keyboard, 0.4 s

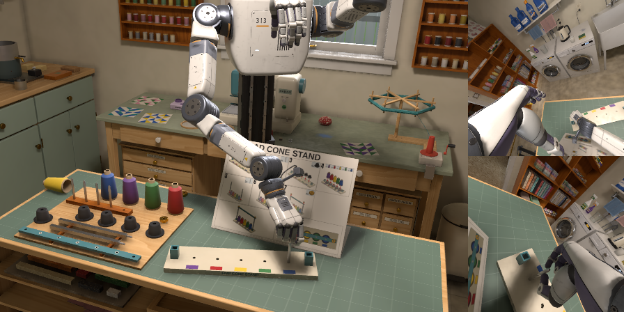R 171 756 1117, 3 100 -6, 49 -6 -87, 5, tips 18 32 106, 18 59 107, 7 44 63, -10 43 57, -22 41 51. L 120 206 1220, 0 100 0, -17 0 99, 96, tips 15 12 123, 21 -106 124, 4 -106 125, -13 -107 122, -28 -104 102. Base. Camera 840, 1 40 92, 100 -2 0

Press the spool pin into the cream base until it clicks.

R> d3 r9 w9 i1 z6 thumb -1 0 0 index 0 2 0 middle 0 0 8 ring 0 -2 5 little 1 -2 5
